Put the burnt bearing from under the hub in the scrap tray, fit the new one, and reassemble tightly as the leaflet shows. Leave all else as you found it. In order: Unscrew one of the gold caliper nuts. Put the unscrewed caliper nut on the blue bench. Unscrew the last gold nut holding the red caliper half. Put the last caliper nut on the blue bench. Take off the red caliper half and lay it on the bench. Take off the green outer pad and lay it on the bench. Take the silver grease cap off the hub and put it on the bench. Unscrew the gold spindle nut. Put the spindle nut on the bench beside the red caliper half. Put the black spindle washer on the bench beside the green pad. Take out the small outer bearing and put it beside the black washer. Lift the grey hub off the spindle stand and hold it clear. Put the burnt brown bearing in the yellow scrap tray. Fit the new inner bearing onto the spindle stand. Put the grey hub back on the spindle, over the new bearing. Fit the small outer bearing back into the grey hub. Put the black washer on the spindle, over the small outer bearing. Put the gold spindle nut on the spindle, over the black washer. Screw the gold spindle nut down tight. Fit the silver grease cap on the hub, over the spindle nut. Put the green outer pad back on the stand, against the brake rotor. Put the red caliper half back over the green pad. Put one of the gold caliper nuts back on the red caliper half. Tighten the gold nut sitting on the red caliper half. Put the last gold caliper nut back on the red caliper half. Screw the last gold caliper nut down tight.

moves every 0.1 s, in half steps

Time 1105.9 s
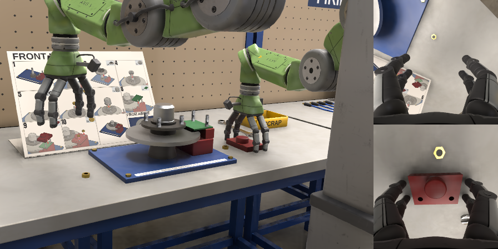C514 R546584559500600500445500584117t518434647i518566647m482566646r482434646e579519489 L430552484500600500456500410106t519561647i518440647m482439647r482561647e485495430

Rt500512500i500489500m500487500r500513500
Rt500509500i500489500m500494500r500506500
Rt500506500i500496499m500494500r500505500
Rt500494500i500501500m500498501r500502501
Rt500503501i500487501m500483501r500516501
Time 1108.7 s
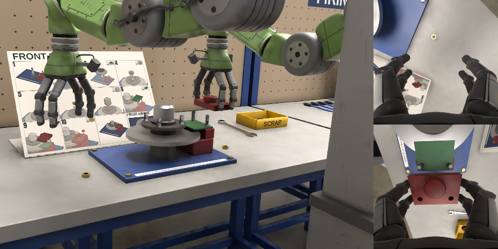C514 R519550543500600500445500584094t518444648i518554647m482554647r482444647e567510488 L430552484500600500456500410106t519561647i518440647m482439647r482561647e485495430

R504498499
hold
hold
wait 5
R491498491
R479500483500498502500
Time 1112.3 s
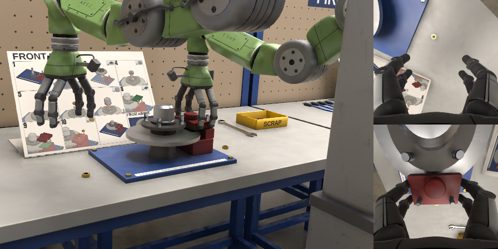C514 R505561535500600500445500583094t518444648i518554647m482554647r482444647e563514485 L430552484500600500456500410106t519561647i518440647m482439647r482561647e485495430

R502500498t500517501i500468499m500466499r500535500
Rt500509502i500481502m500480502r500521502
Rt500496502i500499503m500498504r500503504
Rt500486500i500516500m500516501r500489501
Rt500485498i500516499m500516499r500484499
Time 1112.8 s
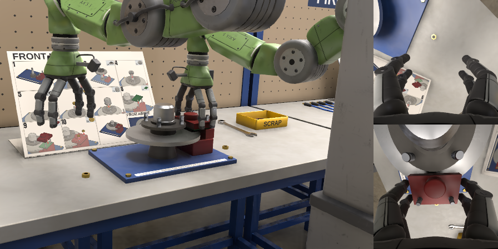C514 R505561534500600500445500583111t518435649i518561649m482562650r482438649e563514485 L430552484500600500456500410106t519561647i518440647m482439647r482561647e485495430

Ri500516498m500517497r500485498
Rt500496499i500509498r500491498
Rt500498500
Rt500498499
R504494499t500506500i500497500m500497500r500503500
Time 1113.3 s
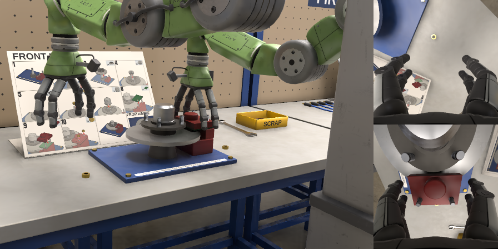C514 R505562534500600500445500583126t518426647i518574647m482574647r482426647e563514485 L430552484500600500456500410106t519561647i518440647m482439647r482561647e485495430

R502480500t500512500i500492500m500491500r500509500
R502464500t500512500i500489500m500489500r500511500
R502442498t500509499i500490499m500489499r500510499
R504428499500498500500t500506499i500490499m500490499r500510499
R511436506500494500500t500504500i500489500m500489500r500511500
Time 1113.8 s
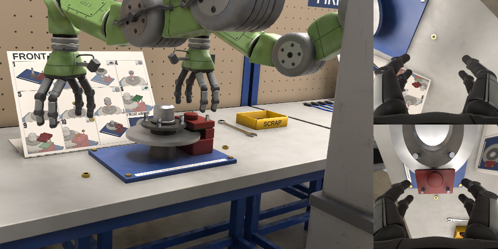C514 R505549535499600500444499583099t518442646i518558647m482557646r482442647e562511486 L430552484500600500456500410106t519561647i518440647m482439647r482561647e485495430

R525456516500486500500t500504500i500488500m500488500r500512500
R548480533500470498500t500505500i500488500m500488499r500512500e518472509
R567498550500458498500t500507500i500488496m500488495r500512496e528478512
R583512562500448500500t500508500i500488490m500488489r500512490e533488515
R587524563500444500500t500509500i500487485m500487486r500513485
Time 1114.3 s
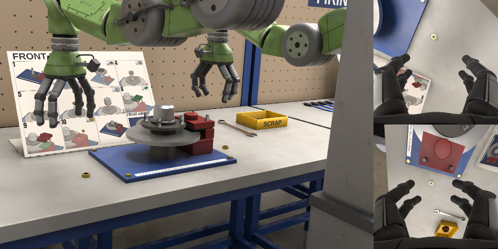C514 R521547547499600500419500559070t518452646i518538640m482538639r482462640e567505489 L430552484500600500456500410106t519561647i518440647m482439647r482561647e485495430

R578548557500450500500t500509496i500489488m500489489r500511488
R559570543500462500500t500509492i500490493m500489494r500510493
R537590527502476498500t500509489i500490498m500490498r500510498
R516596512502488500500t500512488i500494499m500494499r500506499
R504586501t500510492i500495500m500496500r500505500
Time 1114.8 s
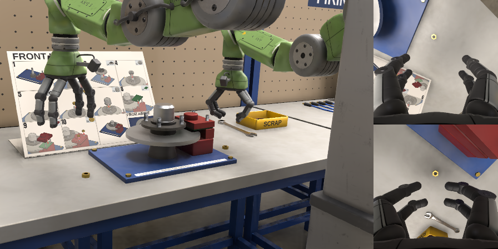C514 R532568555500600499407500536039t518468633i518524631m482523631r482476631e573511491 L430552484500600500456500410106t519561647i518440647m482439647r482561647e485495430

R502568498t500508496
R501546496t500506499m500499500
R501528496t500505500i500499500r500501500
R500512498t500504500
hold
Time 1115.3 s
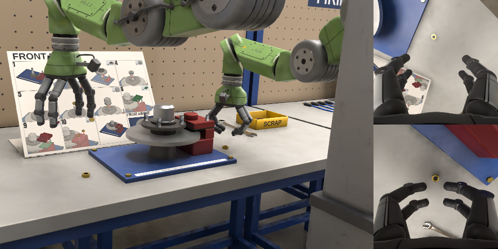C514 R532577555500600499407500536029t518477631i518522631m482522631r482478631e573514490 L430552484500600500456500410106t519561647i518440647m482439647r482561647e485495430

hold
hold
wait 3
R504512497502506500500
R504528497502510498500
R503542495500508498500
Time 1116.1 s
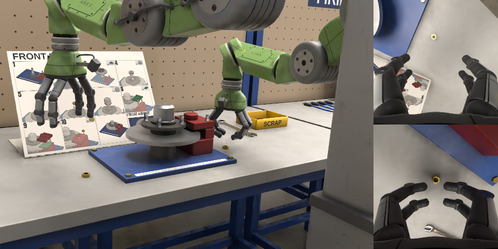C514 R532581555501600500408501540028t518478631i518522631m482522631r482478631e573515490 L430552484500600500456500410106t519561647i518440647m482439647r482561647e485495430

R502546498
R502538498
R502522500
R502510498
hold
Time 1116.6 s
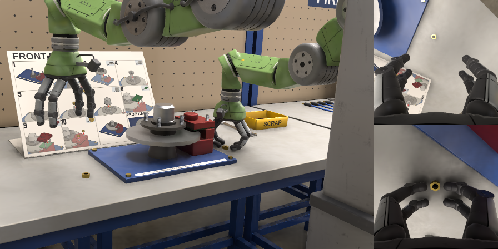C514 R532588555501600500409501541028t518478631i518522631m482522631r482478631e573516490 L430552484500600500456500410106t519561647i518440647m482439647r482561647e485495430

hold
Rt500500499
Rt500502500i500497500m500497500r500503500
Rt500504500i500495500m500495500r500505500
Rt500504500m500495500r500505500
Rt500504500i500495500m500495500r500505500
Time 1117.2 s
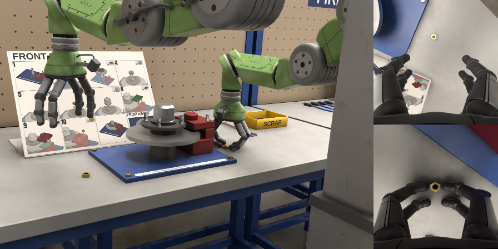C514 R532588555501600500409500541020t518482630i518517630m482518630r482483631e573516490 L430552484500600500456500410106t519561647i518440647m482439647r482561647e485495430

Rt500503500i500495500m500495500r500505500
Rt500503500i500495500m500495500r500505500
Rt500503500i500495500m500495500r500505500
Rt500498500i500501500m500495500r500505500
Rm500495500r500505500
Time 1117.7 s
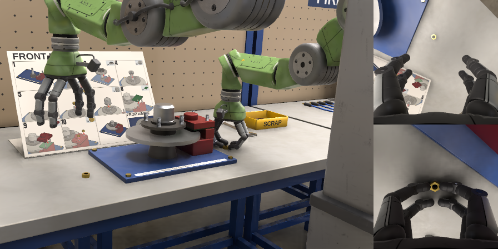C514 R532588555501600500409500541015t518483631i518514631m482511630r482490631e573516490 L430552484500600500456500410106t519561647i518440647m482439647r482561647e485495430

Rm500495500r500505500
Rm500495500r500505500
Rt500502500i500499500m500499500r500501500
Rt500505499i500496499m500497498r500503498
Rt500507498i500492497m500494496r500506496
Rt500506498m500493496r500507496
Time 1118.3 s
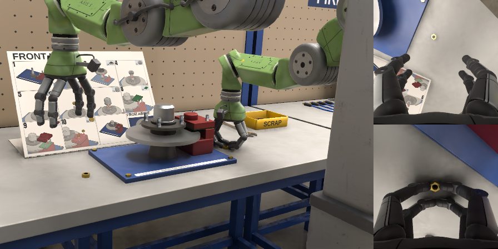C514 R532588555501600500409501541013t518485630i518514630m482506630r482494630e573516490 L430552484500600500456500410106t519561647i518440647m482439647r482561647e485495430

Ri500492497
Rt500505498
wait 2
R502486500
R502468500
R500442500
R500420498
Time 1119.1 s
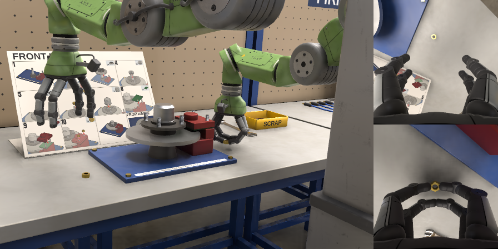C514 R532582555500600500409500541012t518485630i518513630m482506630r482494630e573515490 L430552484500600500456500410106t519561647i518440647m482439647r482561647e485495430

R491406495500496500500
R477406494500488500500
R451418487500476500500
R430428483500466498500
R420438480498462498500
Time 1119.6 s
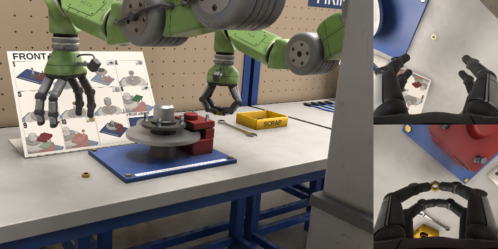C514 R523560553500600501403500526012t518485630i518513630m482506630r482494630e569509491 L430552484500600500456500410106t519561647i518440647m482439647r482561647e485495430

R420446478498462500500
R432456480500466500500
R447468484500474500500
R464492489500482502500
R476516492500488502500
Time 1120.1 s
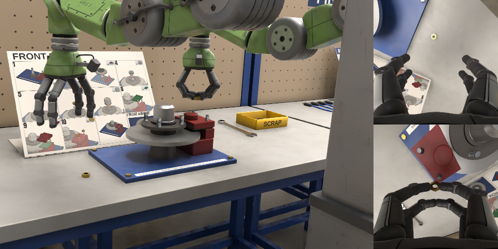C514 R506551549501600501400501499012t518485630i518513630m482506630r482494630e559502494 L430552484500600500456500410106t519561647i518440647m482439647r482561647e485495430

R489524496
R498520498500498500500
hold
R504502497
R504500497500500502500
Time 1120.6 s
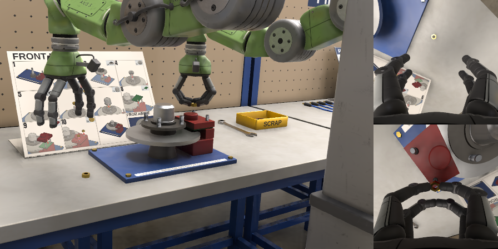C514 R504555548501600501400501496012t518485630i518513630m482506630r482494630e558504494 L430552484500600500456500410106t519561647i518440647m482439647r482561647e485495430

hold
hold
hold
hold
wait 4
R502504500
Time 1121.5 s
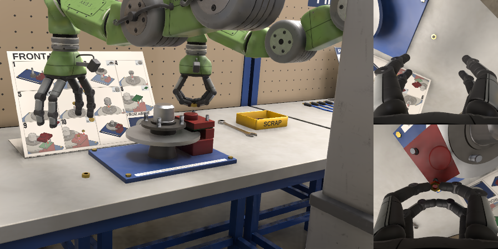C514 R504555548500600501400500496012t518485630i518513630m482506630r482494630e558504493 L430552484500600500456500410106t519561647i518440647m482439647r482561647e485495430

R502512502498500500500
R502514500
R502512500
R502510500
R504508497
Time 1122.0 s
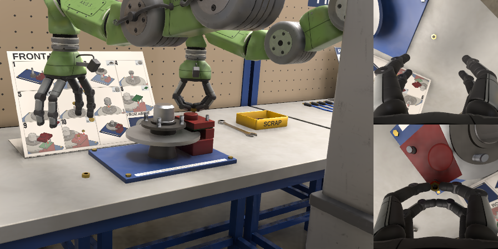C514 R504559548500600500400500496012t518485630i518513630m482506630r482494630e558505494 L430552484500600500456500410106t519561647i518440647m482439647r482561647e485495430

R504508497
R502510498500502500500
R504506499500516500500
R506502499500530500500
R508500499500536500500
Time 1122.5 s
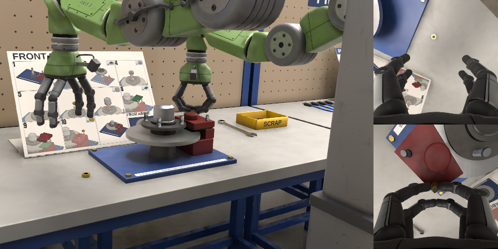C514 R505561548500600500401500510012t518485630i518513630m482506630r482494630e559506494 L430552484500600500456500410106t519561647i518440647m482439647r482561647e485495430

R508498499500538500500
R508500499500538500500
R508500499502534500500
R506498497502522500500
R504500497500508500500
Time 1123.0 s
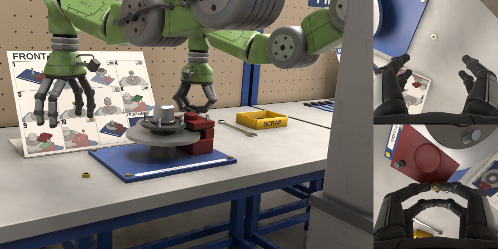C514 R506561548500600500407500537012t518485630i518513631m482506630r482494630e560507493 L430552484500600500456500410106t519561647i518440647m482439647r482561647e485495430

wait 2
Rt500504498i500494497m500495498r500505498
Rt500501499i500498499m500498499r500502499
Rt500499500i500501500m500501500r500499500
Rt500499500i500501500
Rt500498500i500502500m500502500r500498500
Rt500497500i500502500m500502500r500498500
R502498500t500494500i500506500m500507500r500493500
Rt500496500m500510500r500489500
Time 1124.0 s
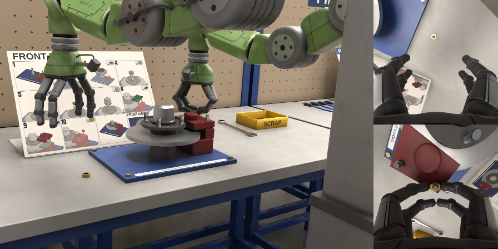C514 R506561548500600500407500537020t518481631i518517631m482510630r482491630e560507493 L430552484500600500456500410106t519561647i518440647m482439647r482561647e485495430

Rt500499500i500502500
Rt500502500
R501498496500496500500
R493498483500478500500
R485500472500460500500
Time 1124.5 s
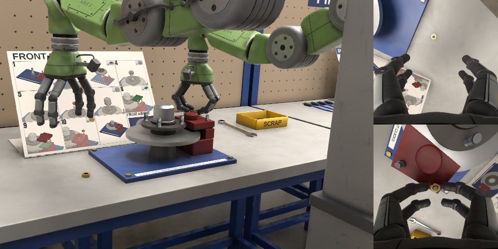C514 R505561547500600500405500530023t518481631i518519631m482518630r482481630e559507492 L430552484500600500456500410106t519561647i518440647m482439647r482561647e485495430

R488504478500468500500
R496504490m500501500
hold
hold
hold
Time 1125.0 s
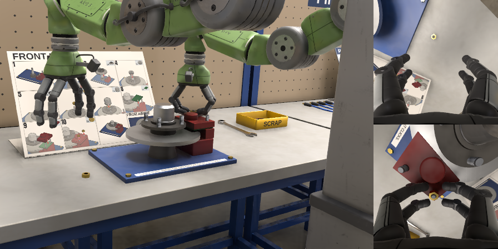C514 R504562544500600500401500517022t518481631i518519631m482519630r482481630e559507491 L430552484500600500456500410106t519561647i518440647m482439647r482561647e485495430

hold
hold
R517498503
R530498511
R530500526
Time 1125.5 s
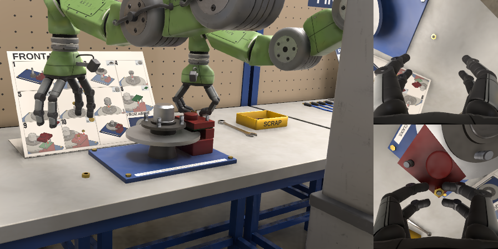C514 R507561546500600500401500517023t518481631i518520631m482519630r482481630e561508491 L430552484500600500456500410106t519561647i518440647m482439647r482561647e485495430

R521500533
R508500535
R492502528i500493498
R479500509 L504498499
R472498490i500498499
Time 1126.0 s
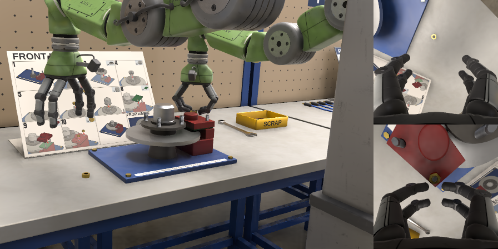C514 R505562552501600499401501517021t518481631i518518630m482519630r482481630e558505496 L430552484500600500456500410106t519561647i518440647m482439647r482561647e485495430

R475498471i500501500
R484496462i500501500
R498498460
R509498468t500505498
R522498488t500504498
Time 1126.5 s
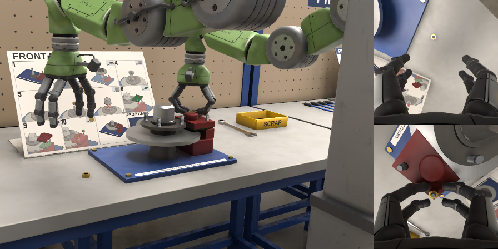C514 R504561544500600500401500516022t518481630i518519630m482519630r482481630e559507492 L430552484500600500456500410106t519561647i518440647m482439647r482561647e485495430

R532500507t500501499
R530500526t500500501
R522500535t500499501
R508498537
R494500527i500494498
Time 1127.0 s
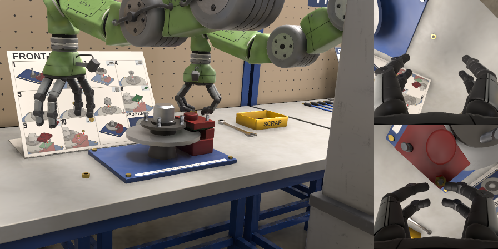C514 R508562551501600500401501517024t518481631i518521631m482519630r482481630e560507494 L430552484500600500456500410106t519561647i518440647m482439647r482561647e485495430

R479498507i500495499
R472498488i500499500
R475498471
R484498464
R496498460
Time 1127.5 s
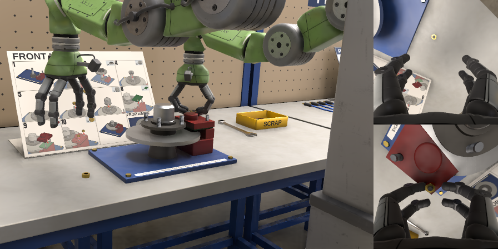C514 R503562547500600500401500517025t518477632i518519630m482519630r482481630e557506494 L431552484500600500456500410106t519561647i518440647m482439647r482561647e485495430

R509498468t500505498
R522498488t500504498
R532500509t500501499
R530500526
R521500533t500499501
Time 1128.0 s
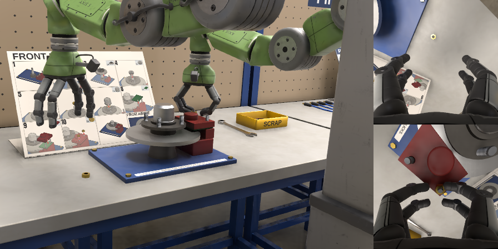C514 R507561547500600500401500517025t518482630i518523632m482519630r482481630e561508492 L430552484500600500456500410106t519561647i518440647m482439647r482561647e485495430

R508500535
R494500527i500495498
R481498509i500495498
R472498490i500498500
R474498474i500500501
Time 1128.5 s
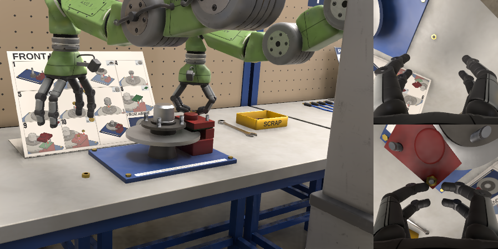C514 R504562551501600500401501517022t518480631i518518630m482519630r482481630e557505496 L430552484500600500456500410106t519561647i518440647m482439647r482561647e485495430

R482496462i500501501
R497498458i500501500
R511500468t501506498
R522500488
R532500507t500501500
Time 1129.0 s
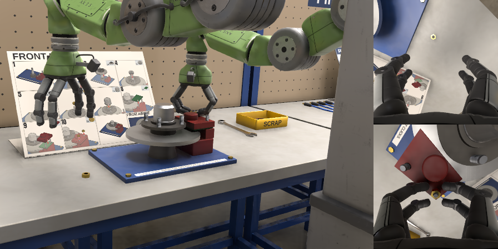C514 R505562545500600500401500517021t519482630i518519631m482519630r482481630e560508491 L430552484500600500456500410106t519561647i518440647m482439647r482561647e485495430

R530498526
R522500535
R508500537t500499500
R494500527i500494498
R479498507
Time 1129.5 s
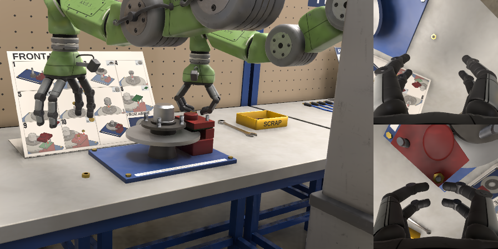C514 R507562552500600499401501517022t518481631i518519631m482519630r482481630e559506496 L430552484500600500456500410106t519561647i518440647m482439647r482561647e485495430

R472498488i500499500
R475498471
R484496462
R498498460
R509498470t500505498
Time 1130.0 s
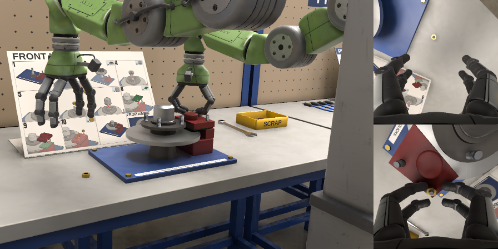C514 R503562545500600500401500517023t518480631i518519631m482519630r482481630e558507493 L430552484500600500456500410106t519561647i518440647m482439647r482561647e485495430

R522498488t500504499
R532500507t500501500
R530500526
R522500535t500499500
R508500537
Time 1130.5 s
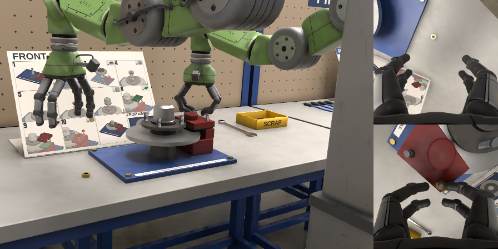C514 R508562550500600500401500517026t518481631i518523632m482519630r482481630e561508493 L430552484500600500456500410106t519561647i518440647m482439647r482561647e485495430

R494500527i500494498
R479498509
R472498492i500499499
R482498489
hold
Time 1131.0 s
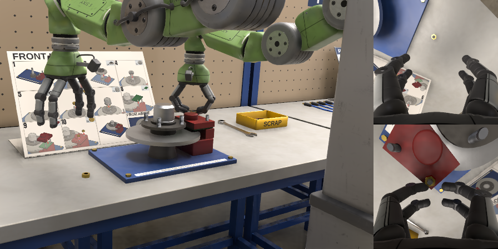C514 R503562551501600500401501517022t518480631i518519630m482519630r482481630e557505496 L430552484500600500456500410106t519561647i518440647m482439647r482561647e485495430

hold
hold
R495498481
R490498465
R497498458t500503499
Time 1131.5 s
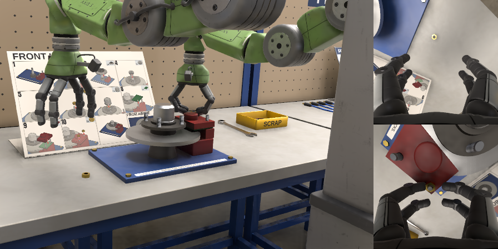C514 R503562547500600500401500516025t518477632i518519630m482519630r482481630e557506494 L431552484500600500456500410106t519561647i518440647m482439647r482561647e485495430

R509498466
R522498486t500504498
R532500507t500501500
R528500526t500499500
R522500537
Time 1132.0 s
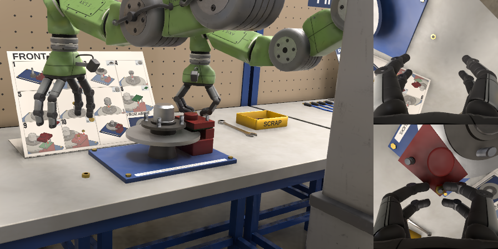C514 R507561547500600500401500516025t518482630i518523631m482519630r482481630e561508492 L430552484500600500456500410106t519561647i518440647m482439647r482561647e485495430

R508500537i500498500
R494500527
R479498509i500495499
R472496490i500499499
R475498471i500499500
